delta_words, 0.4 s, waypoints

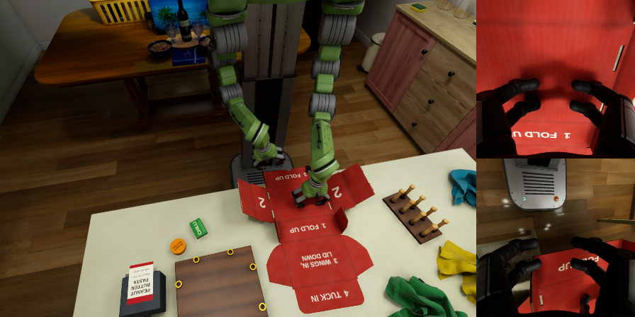R 118 893 663, 27 95 15, 95 -29 9, 44, tips 18 -30 131, 18 30 131, -18 30 130, -18 -30 131. L 262 928 488, -1 100 -2, 99 2 13, 44, tips 18 29 130, 18 -30 131, -18 -30 130, -18 30 130. Base. Camera 929, -2 79 61, 100 3 0

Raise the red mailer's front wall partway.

R right 3 up 28 near 24 tipnear 1 open 1t500500500i500500500m500499501r500500499 L right 1 down 20 away 5 tipaway 1 tipleft 1 open 10t501504503i500493503m500499500r500513508 B500500500
